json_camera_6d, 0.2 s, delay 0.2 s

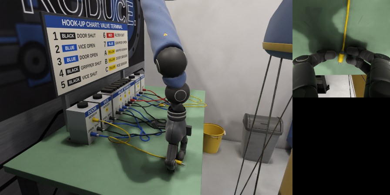R 104 233 642, 3 95 32, 39 -30 87, 27, tips 0 -25 158, 15 24 159, -15 24 160. Base. Camera 1287, 0 -94 -33
{"arm": {"position": [0.104, 0.233, 0.642], "rotation": [-0.919, -0.102, 0.382, 0.394, -0.303, 0.868], "gripper": 0.027, "thumb": [0.000, -0.025, 0.158], "index": [0.015, 0.024, 0.159], "middle": [-0.015, 0.024, 0.160]}, "base": [0.000, 0.000, 0.000]}

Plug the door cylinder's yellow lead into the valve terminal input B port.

{"arm": {"position": [0.104, 0.239, 0.644], "rotation": [-0.919, -0.101, 0.382, 0.394, -0.301, 0.868], "gripper": 0.017, "thumb": [0.000, -0.020, 0.158], "index": [0.015, 0.020, 0.160], "middle": [-0.015, 0.019, 0.160]}, "base": [0.000, 0.000, 0.000]}
